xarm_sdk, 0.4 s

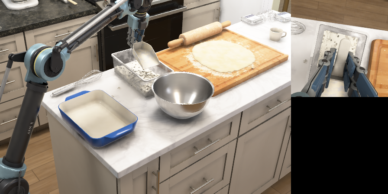R 965 -377 180, 19 17 -97, 66 -75 0, 23. Camera -743 -671 1005, 83 12 -55, 14 -99 1
arm.set_servo_cartesian([964.6, -377.1, 180.0, -179.9, -14.5, 41.5])
arm.set_gripper_position(166)

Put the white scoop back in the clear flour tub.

arm.set_servo_cartesian([972.2, -371.0, 94.3, -179.7, -9.1, 41.4])
arm.set_gripper_position(0)
